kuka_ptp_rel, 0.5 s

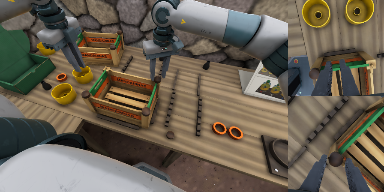R joints 93 -1 -84 91 -87 96 52, 521 138 160, 0 0 -100, -65 76 0, 42. L joints 114 84 -94 131 -75 103 -35, 385 439 216, 0 0 -100, 100 9 0, 18. Torso joints 683. Base. Head 24 53. Camera 122 33 559, 54 24 -80, 40 -92 0

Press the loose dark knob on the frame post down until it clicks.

R: PTP_REL {A1 -0.90, A2 0.11, A3 -0.73, A4 0.31, A5 -0.91, A6 -0.72, A7 0.10}
L: PTP_REL {A1 0.02, A2 0.02, A3 0.01, A4 0.06, A5 0.01, A6 0.00, A7 0.04}
